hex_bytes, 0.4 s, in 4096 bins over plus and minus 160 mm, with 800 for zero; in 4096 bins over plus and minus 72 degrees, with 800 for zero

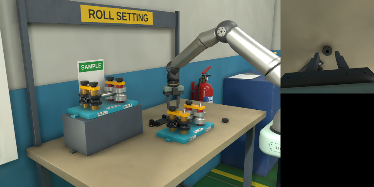R 178 369 1392, 0 100 0, 98 0 18, 45. Base. Camera 1272, -1 20 98, 100 3 0

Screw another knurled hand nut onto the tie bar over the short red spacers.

7F180597D80080080097A800800800
